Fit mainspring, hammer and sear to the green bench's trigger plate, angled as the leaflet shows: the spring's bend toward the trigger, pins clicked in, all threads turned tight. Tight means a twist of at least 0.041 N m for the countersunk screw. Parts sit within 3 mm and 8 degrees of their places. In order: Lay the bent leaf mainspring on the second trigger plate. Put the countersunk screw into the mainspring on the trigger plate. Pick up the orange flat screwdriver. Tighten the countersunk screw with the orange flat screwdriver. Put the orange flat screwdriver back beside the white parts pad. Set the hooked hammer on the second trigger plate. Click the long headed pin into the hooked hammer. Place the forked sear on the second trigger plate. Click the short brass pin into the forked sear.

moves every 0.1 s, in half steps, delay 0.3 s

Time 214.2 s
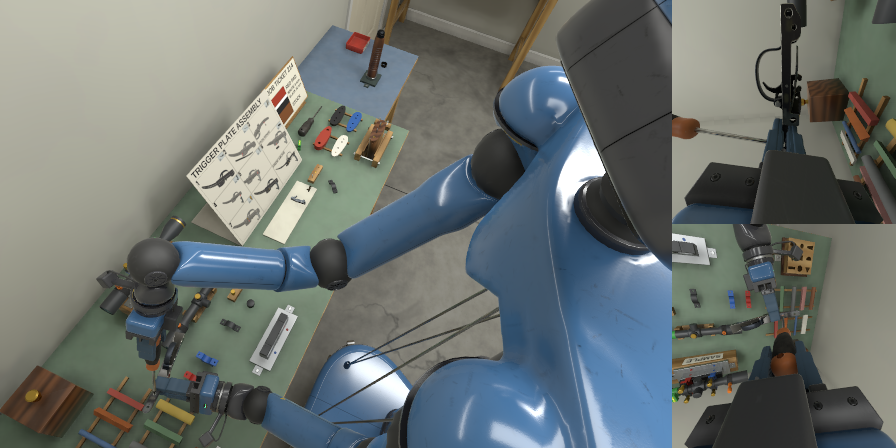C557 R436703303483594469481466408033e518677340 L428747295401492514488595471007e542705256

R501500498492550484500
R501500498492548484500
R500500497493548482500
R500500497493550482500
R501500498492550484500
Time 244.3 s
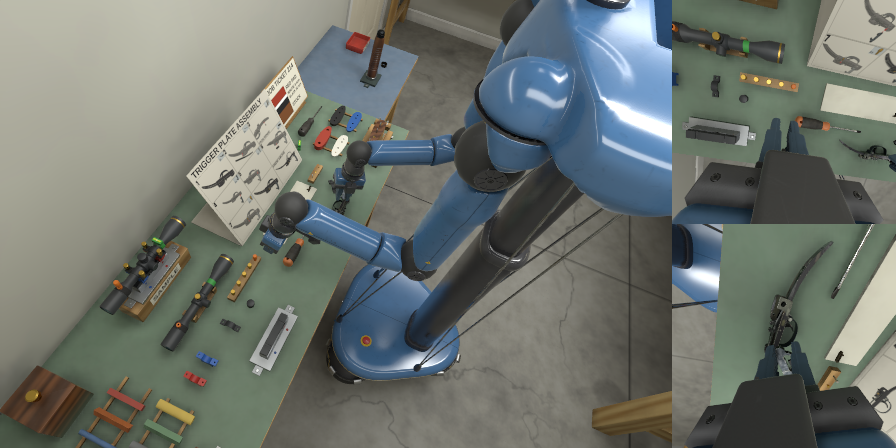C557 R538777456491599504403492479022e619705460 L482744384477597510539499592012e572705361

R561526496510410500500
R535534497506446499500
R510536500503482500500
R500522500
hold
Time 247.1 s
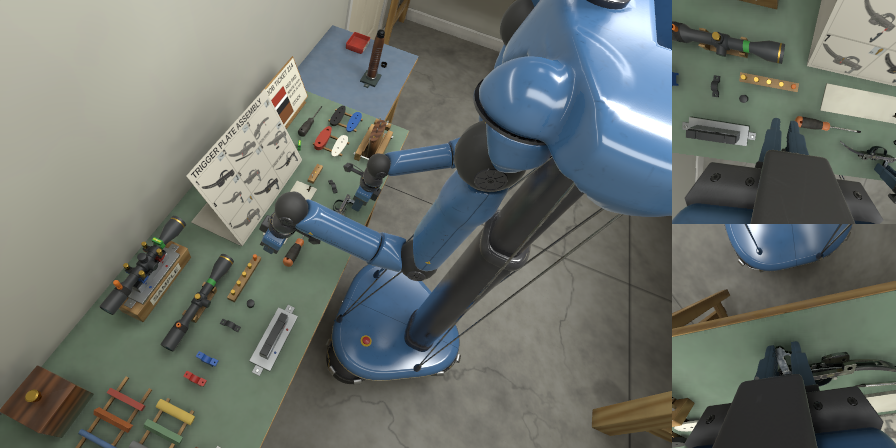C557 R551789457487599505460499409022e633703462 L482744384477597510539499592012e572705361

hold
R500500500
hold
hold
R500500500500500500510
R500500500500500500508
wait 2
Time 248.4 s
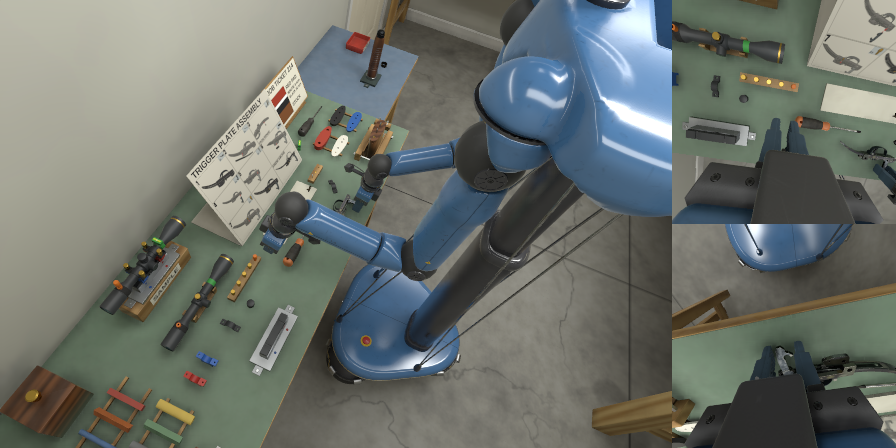C557 R551789456487599505460499409030e633703462 L482744384477597510539499592012e572705361

R500466500
R498452503499508502500
R491446506497522500493
R472462517496556499500
R454482528494588501500
R447492533493602502500
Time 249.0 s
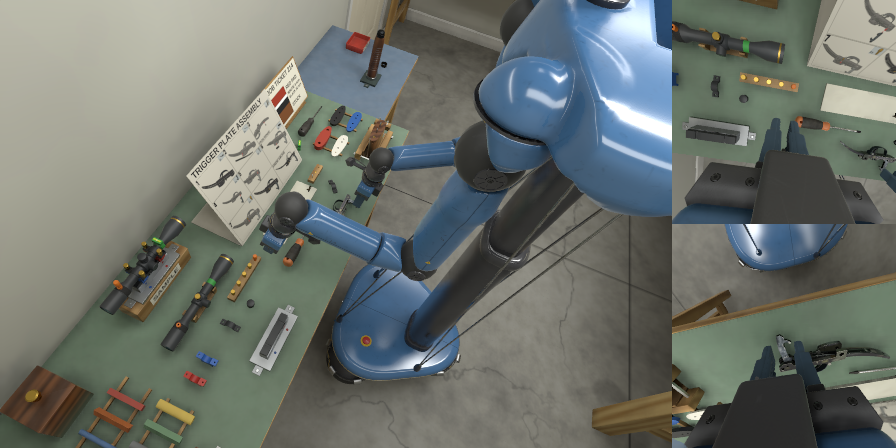C557 R551781457487599505455498411030e635703462 L482744384477597510539499592012e572705361

R444496533495606504493
R447498533494606501500
R447496533493606502500
R449496531493608502500
R449496531493606502500
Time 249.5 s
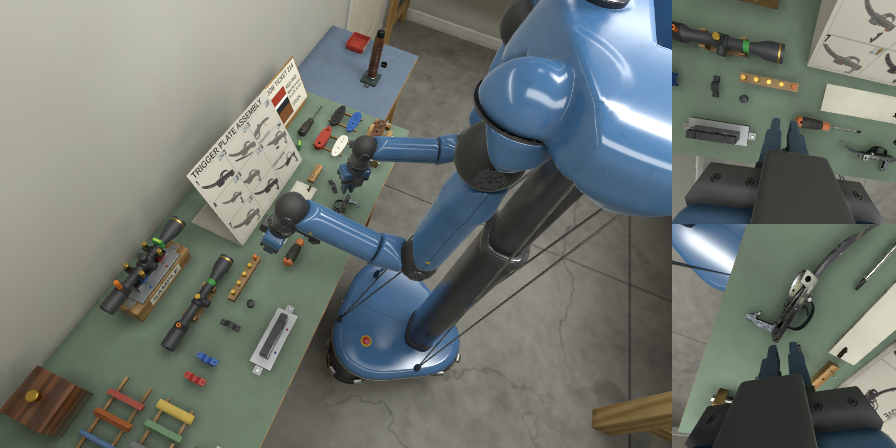C557 R538777465492599509403494477016e624705460 L482745384477597510539499592012e572705361

R449496531493606502500
R447498530493606502500
R447498530493606502500
R447496530493606502500
R450496530494604501500
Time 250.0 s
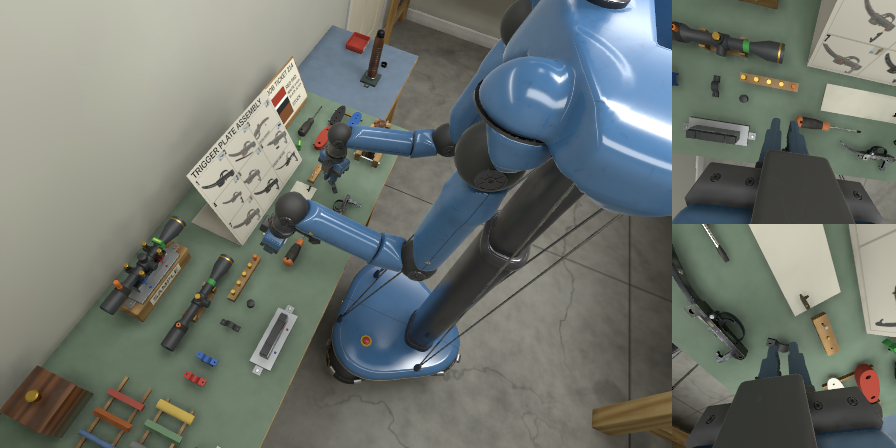C557 R523776474498600507431494572016e605704461 L482744384477597510539499592012e572705361

R452496526496596502500
R463496519496574502500
R475498513496550502500
R490498507499524502500
hold
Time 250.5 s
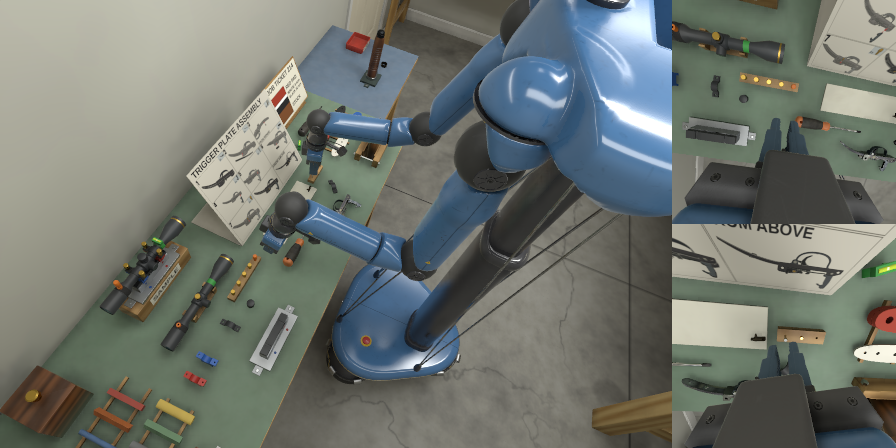C557 R509775482501600501519498598016e587700465 L482744384477597510539499592012e572705361

R501500498500500500500
hold
hold
hold
R503510500
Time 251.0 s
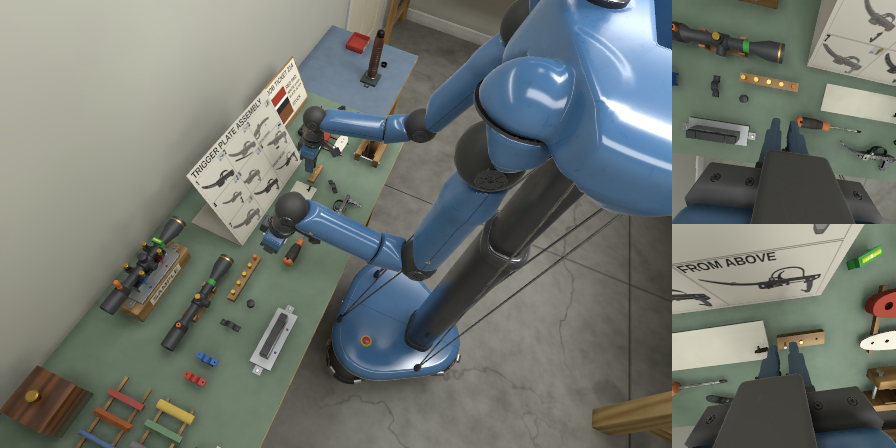C557 R507775483500600500535500594016e583699467 L482744384477597510539499592012e572705361

R503522500
R502526501
R500524500
R500520500
R500514500
R500506500
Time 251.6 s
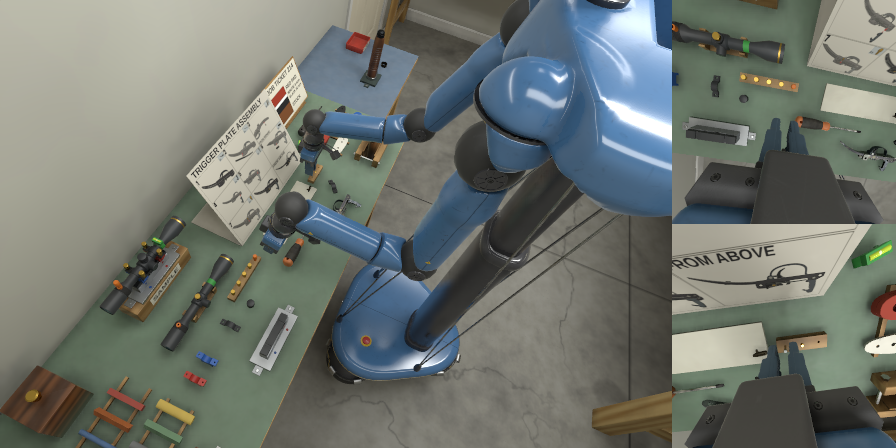C557 R507779483500600500535500594016e582698467 L482744384477597510539499592012e572705361

R500502500
hold
hold
hold
R500498500500500500484
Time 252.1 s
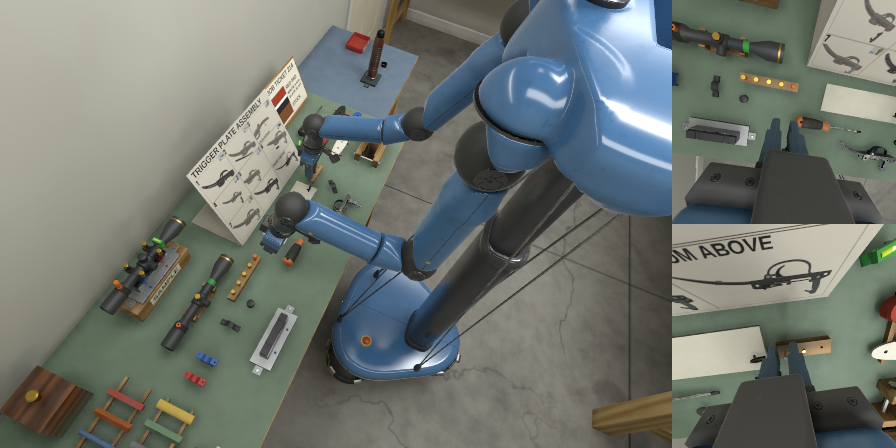C557 R507783483500600500535500594016e581698467 L482744384477597510539499592012e572705361

hold
hold
hold
hold
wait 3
R500488500
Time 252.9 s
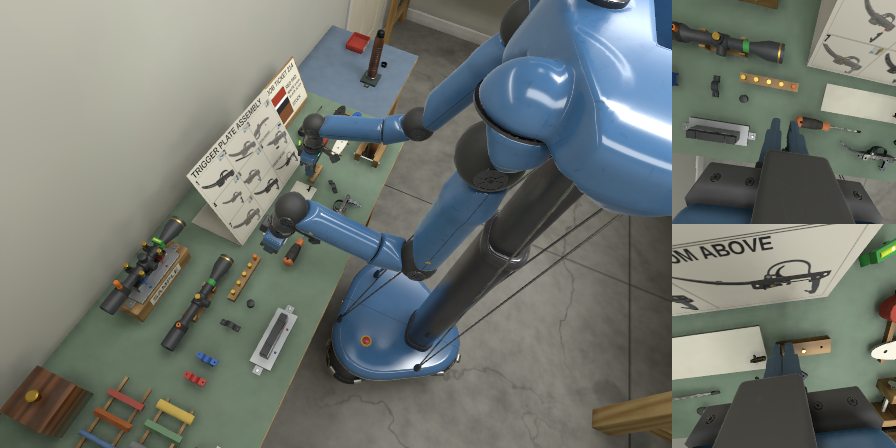C557 R507782483500600500535500594005e581698467 L482744384477597510539499592012e572705361

R501476498
R509462494
R521456486
R550470468
R578488451
R592496442
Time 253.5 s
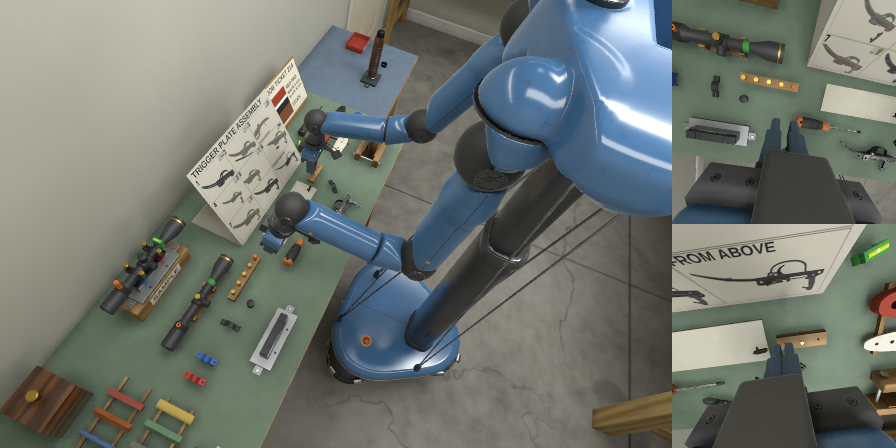C557 R509776482500600500535500594005e584699467 L482745385477597510539499592012e572705361

R595500442
R591504444
R580506451
R553514467
R522520484
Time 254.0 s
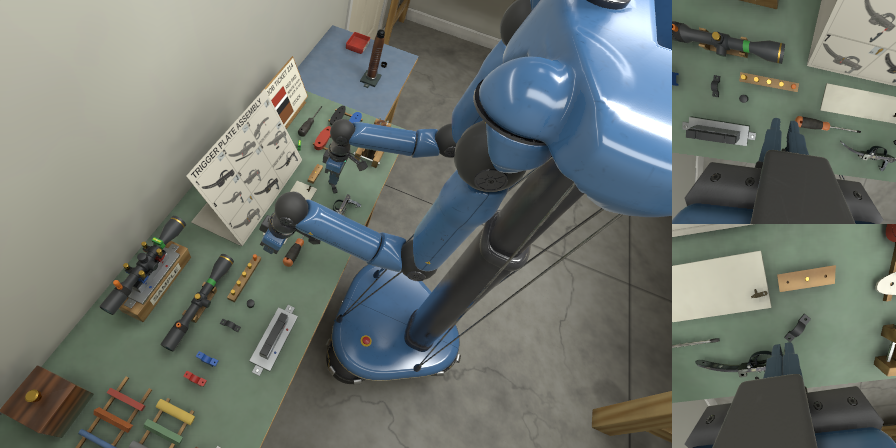C557 R530773468500600500535500594005e607705461 L482744384477597510539499592012e572705361

R506514495
hold
hold
hold
hold
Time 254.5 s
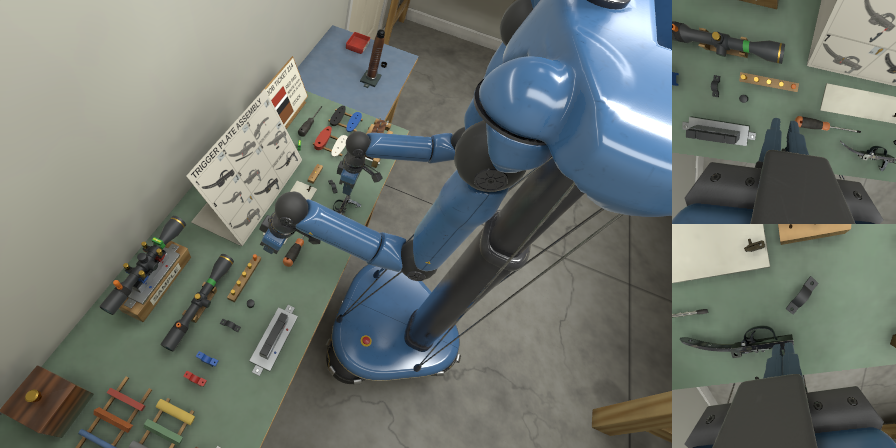C557 R540776462500600500535500594005e619705460 L482744384477597510539499592012e572705361

hold
R500500500
hold
hold
R500502500
R503506500
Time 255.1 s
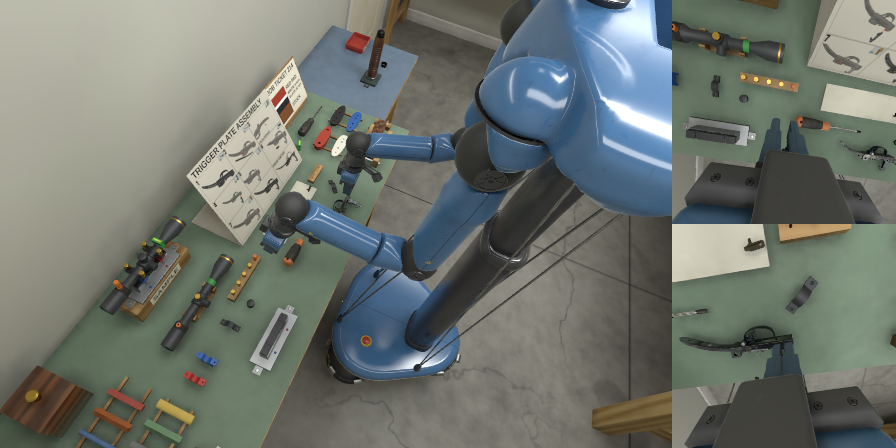C557 R540777462500600500535500594005e619705460 L482744384477597510539499592012e572705361

R503508500
R500510500
R497510500
R500512500
R503516500
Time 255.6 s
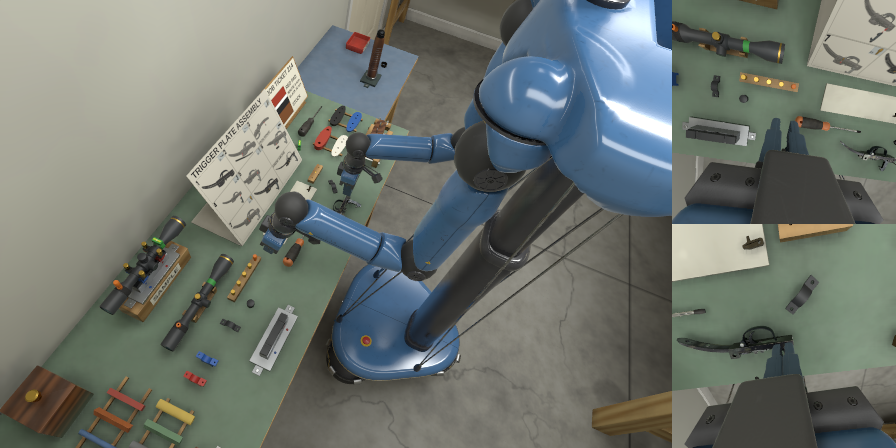C557 R540778462500600500535500594005e619705460 L482744384477597510539499592012e572705361

R504520501
R506524499
R507524500
R507524500
R508524499
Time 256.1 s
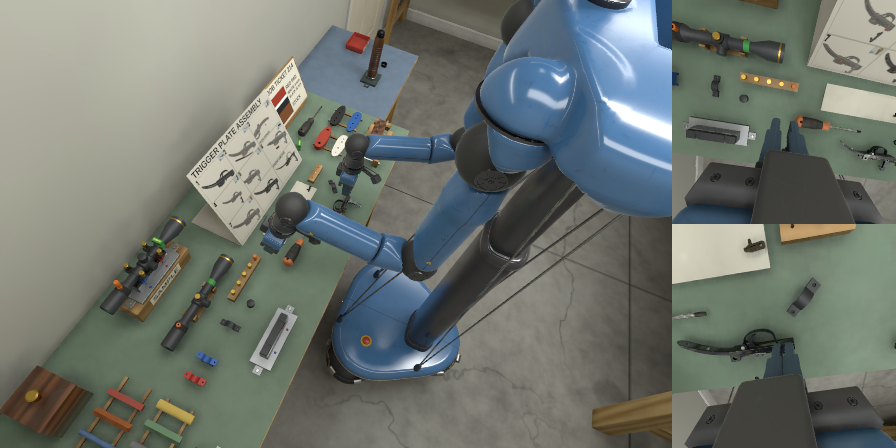C557 R539779462500600500534500594005e618705460 L482744384477597510539499592012e572705361

R506522499
R500512500
R500510500
R500512500
R499512502
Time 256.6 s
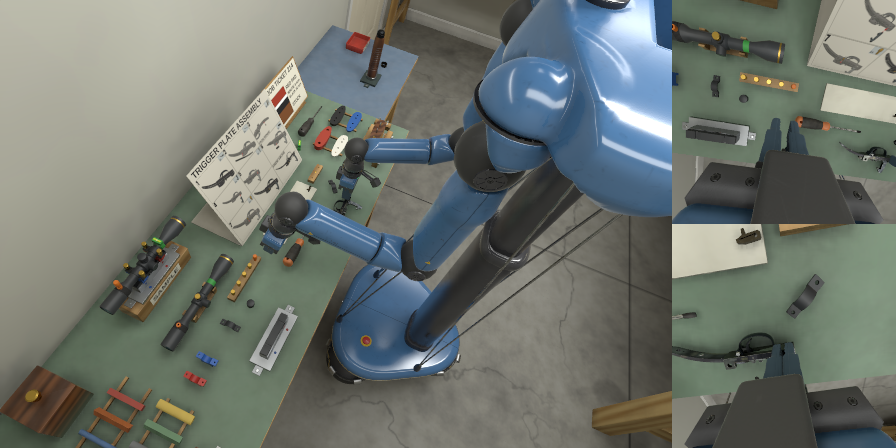C557 R540783462500600500535500594005e618705460 L482744384477597510539499592012e572705361

hold
R499512502
hold
hold
R499516502
R499518502
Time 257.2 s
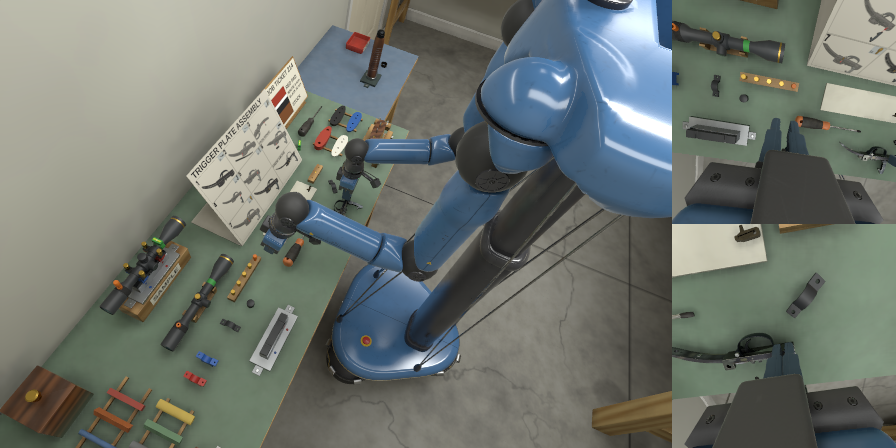C557 R541784461501600500534500594005e617705460 L482744384477597510539499592012e572705361

R499518502
hold
L497502500
hold
hold
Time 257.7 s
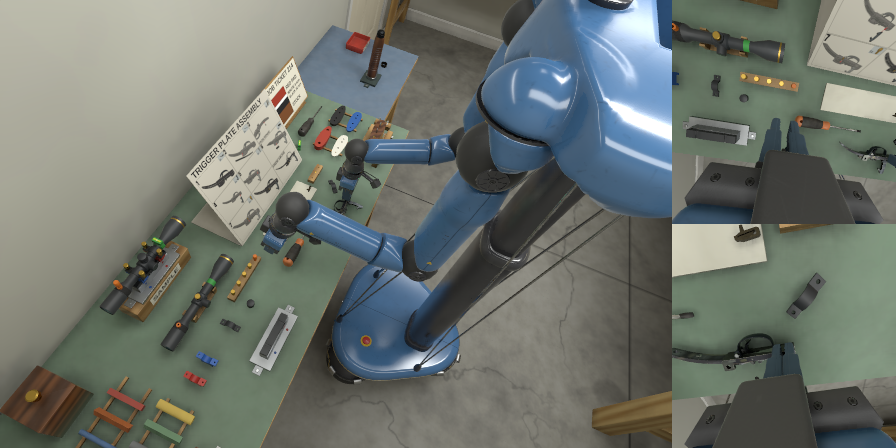C557 R540784461500600500534500594005e617705460 L483744384477597510539499592012e572705361

hold
R499520502
R499522502
R499524502
R499528502
L496502502500500500500
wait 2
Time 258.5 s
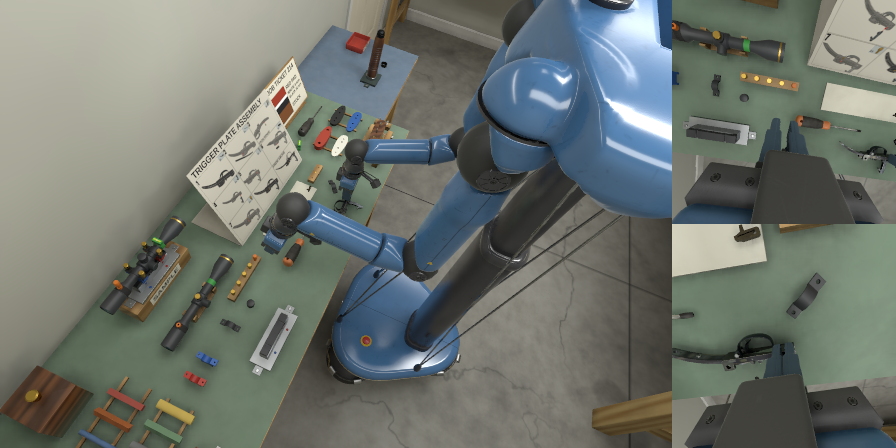C557 R540784461501600500534500594005e617705460 L483744384477597510539499592012e572705361

hold
R499532502
R499534502
R499536502
hold
L492502504
hold
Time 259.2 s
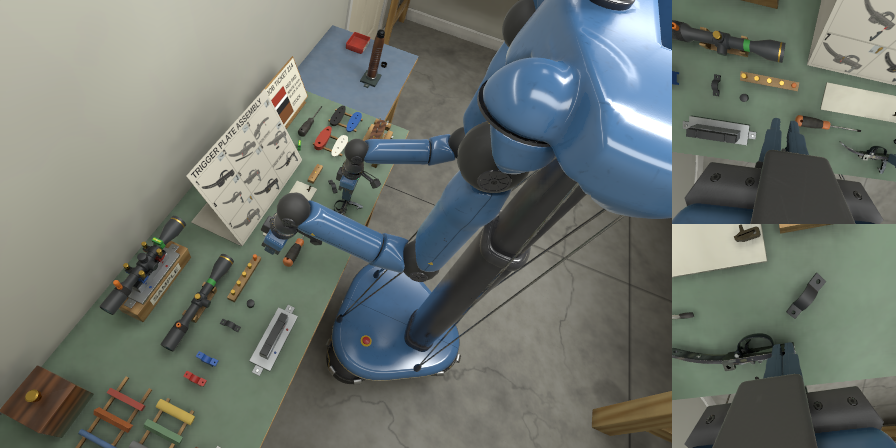C557 R540784461501600500534500594005e616705460 L483744384476597511539499592012e572705361

hold
hold
R499528502
R499522502
R499514502
R499508502
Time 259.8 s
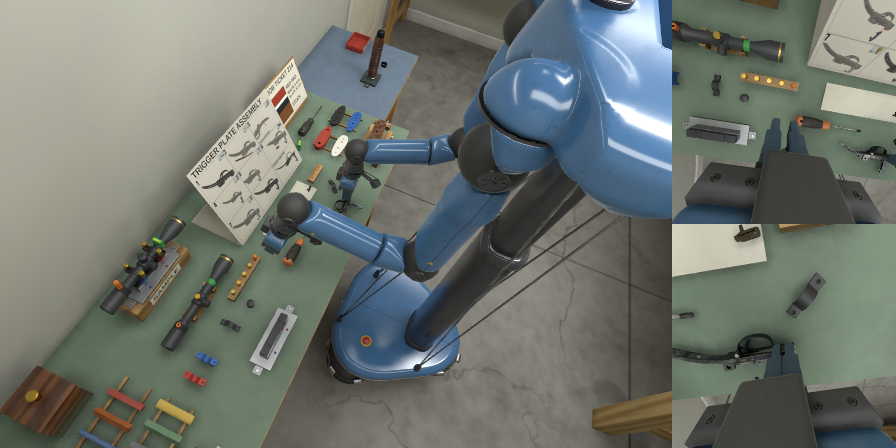C557 R540784461501600500534500594005e616705460 L483744384476597511539499592012e572705361

R499500502
R499494502
R500494500
hold
hold
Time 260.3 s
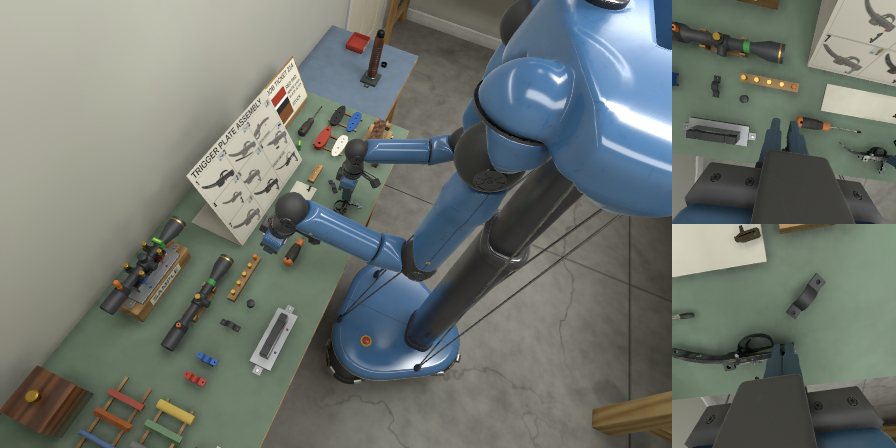C557 R540784462500600500534500594005e617705460 L482744384477597510539499592012e572705361

hold
hold
L512508514503508502488
L527516531506518505500
L546524552511530509500
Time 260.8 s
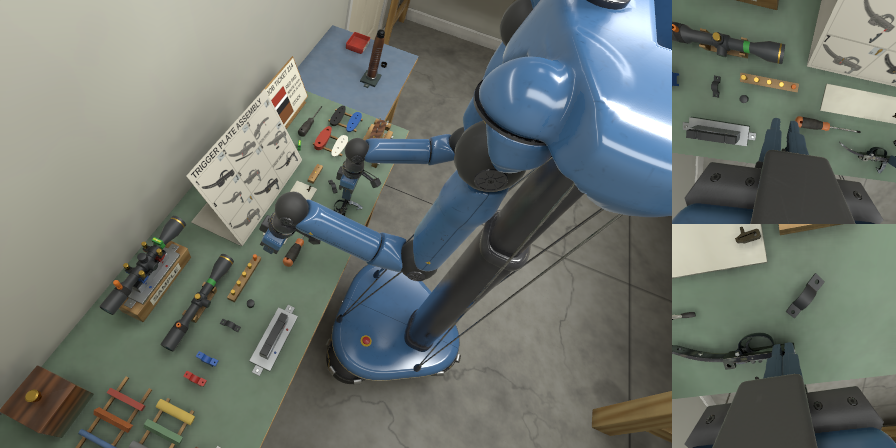C557 R540783462500600500535500594005e618705460 L482744384477597510539499592012e572705361

L563532573517542511500
L574538584521550511500
L579540588523554513500
L582540590523554515500
L582540590523554515500
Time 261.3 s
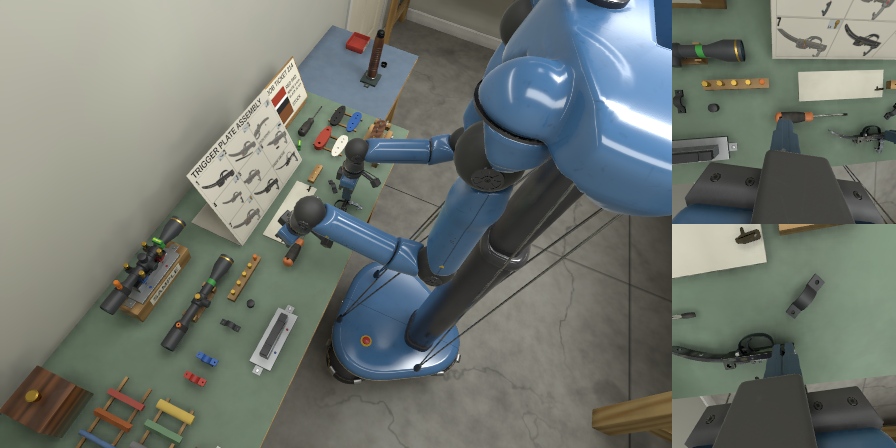C557 R540783462500600500535500594005e618705460 L494751398475593527562494578000e582705358

L582540590523554513500
L582540590523554513500
L583540589523554513500
L583540586523554513500
L570538576519546512500
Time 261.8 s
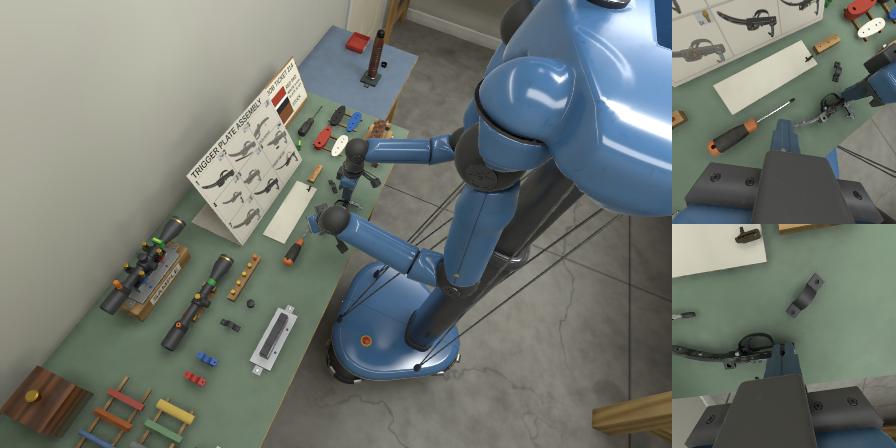C557 R540783462500600500535500594005e618705460 L516762423486582556593492535000e593703350

L555536567514534508500
L536536555509522504500
L519538545506512502500
L508536536
L503532532
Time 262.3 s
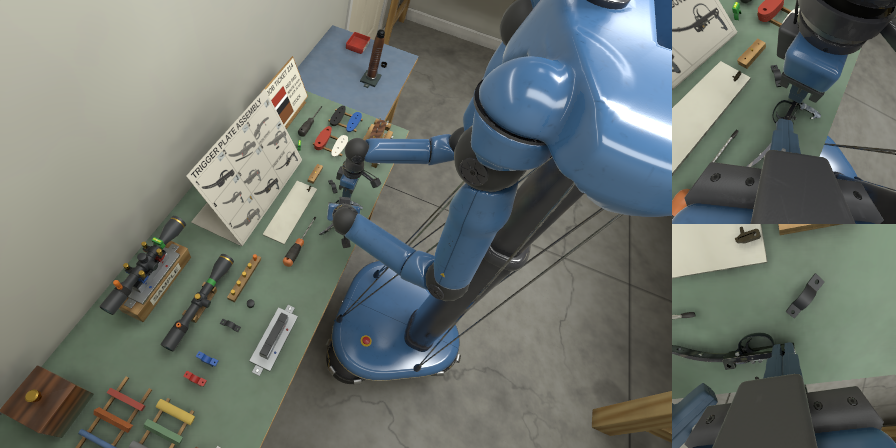C557 R540783462500600500535500594005e618705460 L535773443504571571600500494000e587703348

L501524521
L501516508
L500512503
L502512501
R498498499
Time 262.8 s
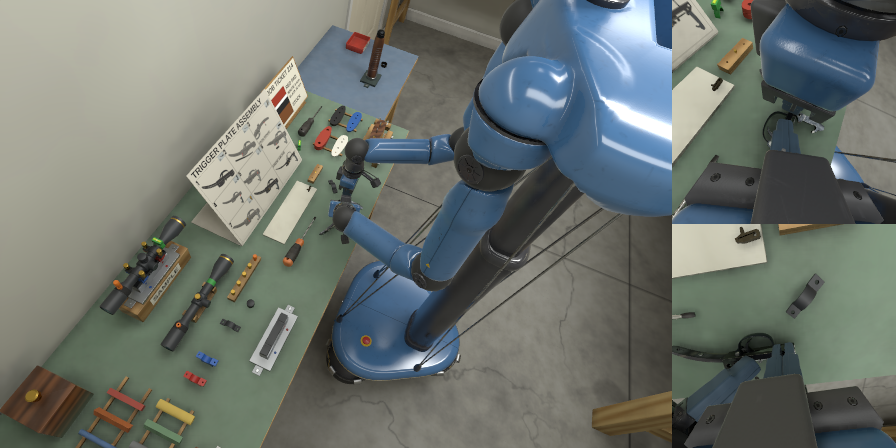C557 R540783462500600500534500594005e618705460 L537781452506569572600500491000e580705354

hold
hold
hold
hold
R498500499500500500510
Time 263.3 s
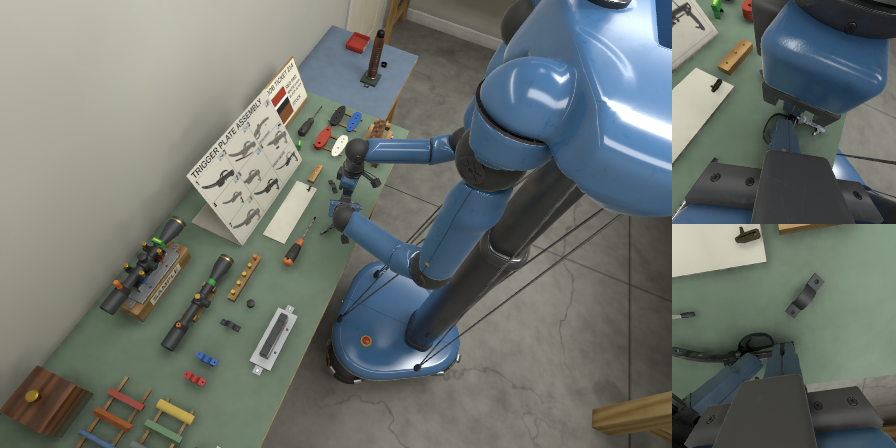C557 R541783462500600500534500594005e618705460 L537781453506568573600501491000e579705355

hold
hold
hold
hold
hold
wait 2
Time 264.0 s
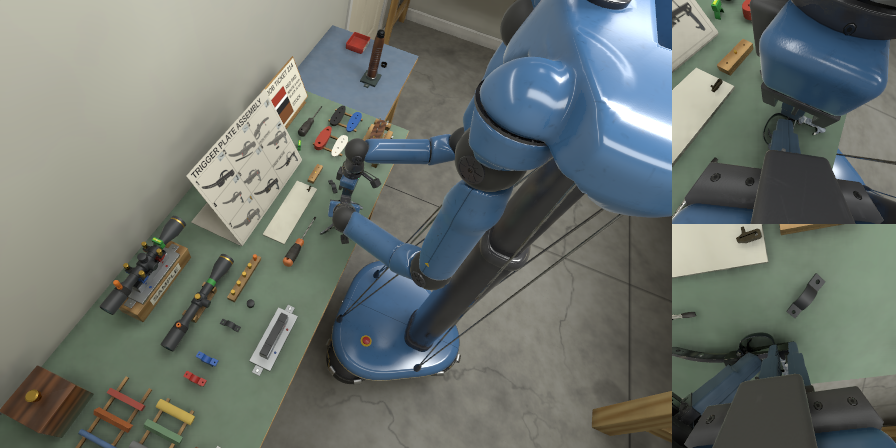C557 R540783461500600500534500594015e618705460 L537781452506568573600501491000e579705355

hold
hold
R499500502
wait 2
R499484502 L502502494
R499470502500498500519 L500492490497500500512
R503466500500480500500 L498476483
R508470496503456500500 L498464473
R512482494506428499500 L493454460498498499500
R513494493507404498500 L486446446497492498500
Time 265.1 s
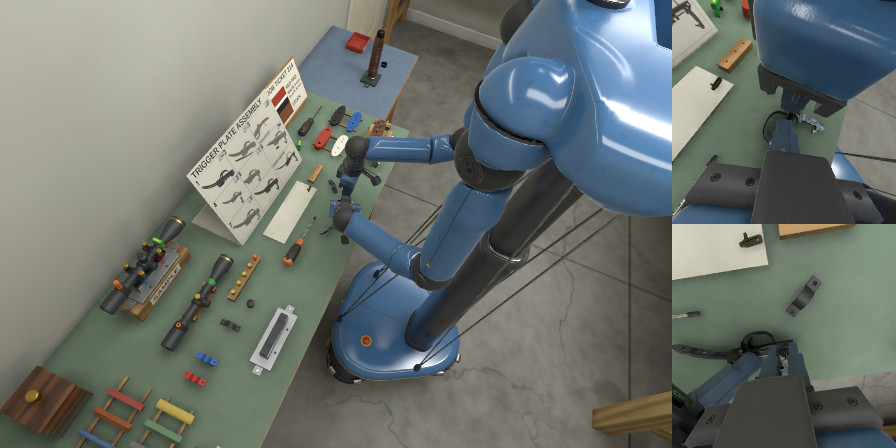C557 R540780462500600500534500594015e618705460 L537781451506569572600501491000e580705354

R516500492507396498500 L463450434491478496500
R516502492507394498500 L441458425484462491500
R515502494507392498500 L427462421481454488500
R514500491507392498500 L421464419481450488500
R514500491507392498500 L420466416480448487500
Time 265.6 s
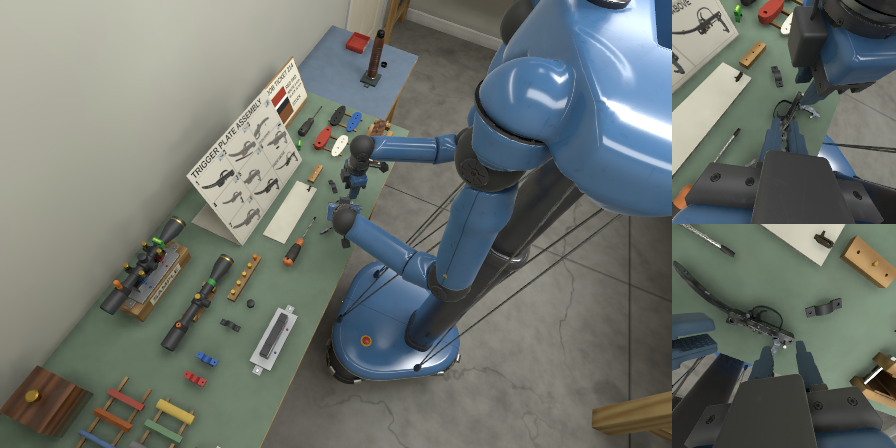C557 R543776460500600505463495593034e623705460 L532768439501572570600498499012e589703348

R513500493508392496500 L419466415478446486500
R514500491508392496500 L419464415479446489500
R513500490507392498500 L420464414479448489500
R514500491505392496500 L420464414477448487500
R513502490505394496500 L422464415477446487500
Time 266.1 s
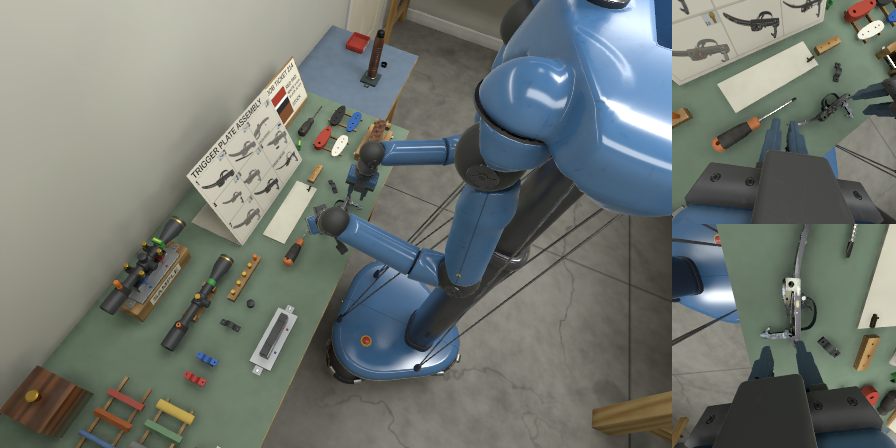C557 R548776458495599509401493514034e629704461 L511758416482584551588491546012e593703351

R513506490507402498500 L426466419480448487500
R512512491506414499500 L434468425483454489500
R509522494503448500500 L450476444486466492500
R504530498500482500500 L468484466489478494500
R500520500500496500500 L485492483
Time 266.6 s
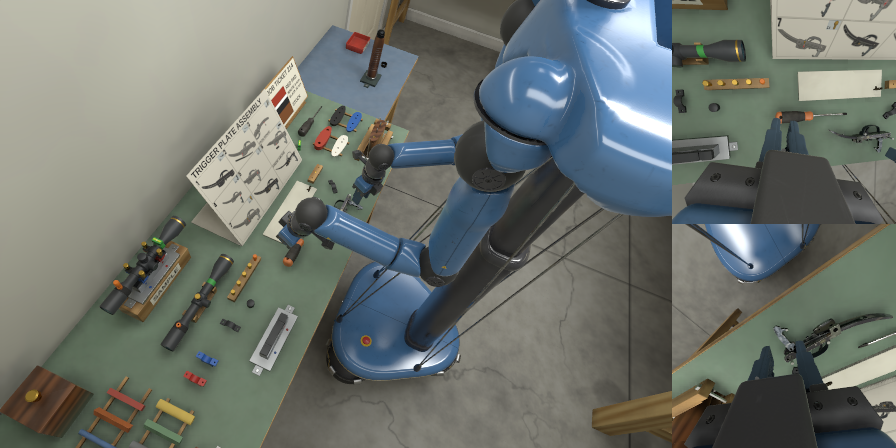C557 R551776455489599507435498424034e635703463 L490748393475594522555495584012e581705359

hold
R500500500
L500500500
hold
hold
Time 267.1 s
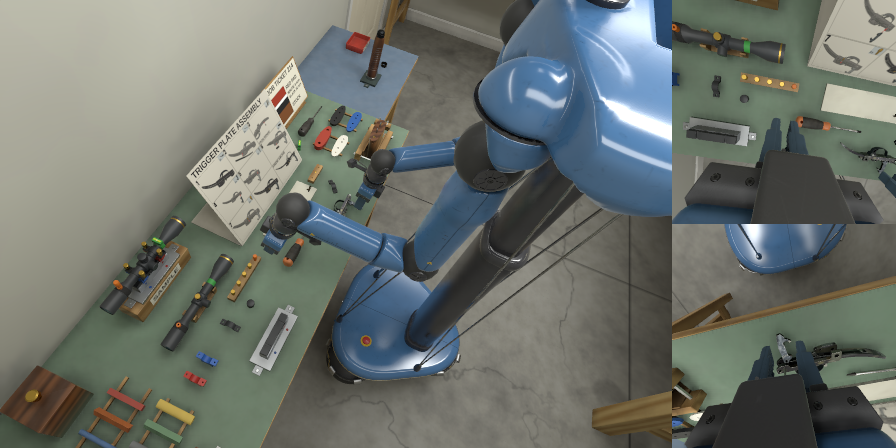C557 R552782454488599505456499410034e636703463 L482744384476596511539500592012e573705361

R500510500
R500522500
R500526500
R500524500
R500520500502498501500
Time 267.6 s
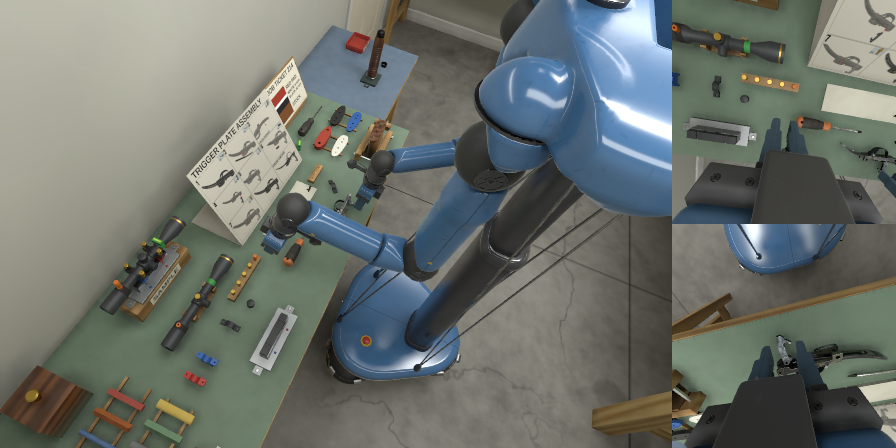C557 R552783454488599505455499410034e636703463 L482744384476596510539500592012e573705361

R500516500
R500508500500500500500
hold
hold
R500500500500500500493
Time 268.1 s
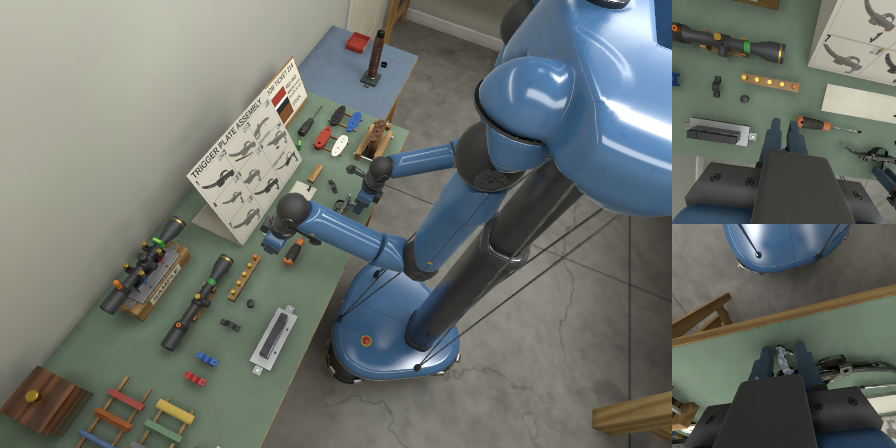C557 R552789454488599506456500410034e634703463 L482744384476596510539500592012e573705361

hold
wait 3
R500500500500500500493
hold
R500500500500500500493
hold
